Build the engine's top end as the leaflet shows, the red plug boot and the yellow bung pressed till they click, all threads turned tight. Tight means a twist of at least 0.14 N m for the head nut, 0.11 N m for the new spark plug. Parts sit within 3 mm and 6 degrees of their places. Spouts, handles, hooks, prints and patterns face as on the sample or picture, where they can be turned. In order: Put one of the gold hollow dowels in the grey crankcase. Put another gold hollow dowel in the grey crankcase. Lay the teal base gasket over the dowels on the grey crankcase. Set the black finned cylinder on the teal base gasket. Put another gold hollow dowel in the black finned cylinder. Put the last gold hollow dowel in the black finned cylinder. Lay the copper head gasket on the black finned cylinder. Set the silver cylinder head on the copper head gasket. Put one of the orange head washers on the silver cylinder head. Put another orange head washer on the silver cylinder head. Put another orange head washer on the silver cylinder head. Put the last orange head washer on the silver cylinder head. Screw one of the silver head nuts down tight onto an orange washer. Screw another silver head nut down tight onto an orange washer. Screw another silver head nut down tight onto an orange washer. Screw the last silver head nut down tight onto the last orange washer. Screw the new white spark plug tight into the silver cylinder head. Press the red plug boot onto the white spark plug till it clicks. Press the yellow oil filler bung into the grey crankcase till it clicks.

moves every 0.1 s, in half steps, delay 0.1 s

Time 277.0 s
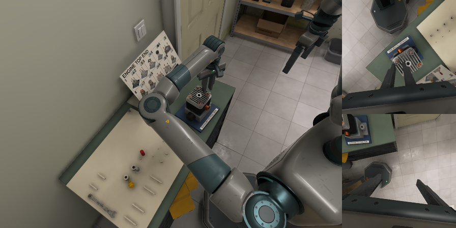C559 R631670411500600500579500562128e598553349 L531695400500600503411502454024e474640334

L432500489510454498500
L432504491511454496500
L434508490511454496500
L432510489509456495500
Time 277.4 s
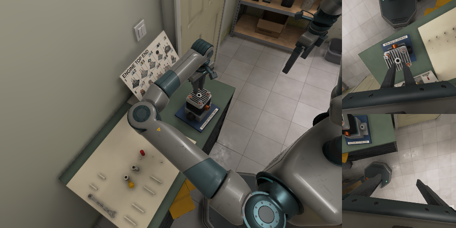C559 R631670411500600500579500562128e598554349 L520695399500600508425506434024e468641327

L432512489510456493500
L432512489510456493500
L432512489511454494500
L432512489510454492500
